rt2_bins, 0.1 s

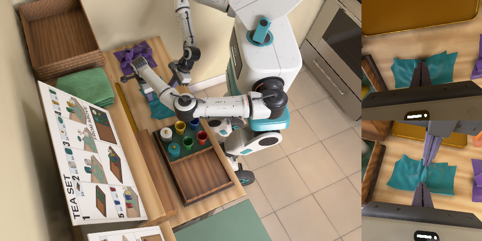R 417 -60 37, 44 16 -88, 35 -94 0, 2. L 506 -34 36, -10 -4 -99, 35 -94 0, 2. Base. Camera 435 778 1230, -5 -49 -87, -100 6 3

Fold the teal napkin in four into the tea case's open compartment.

0 127 127 124 128 128 128 255 127 127 125 127 130 128 255 128 128 128
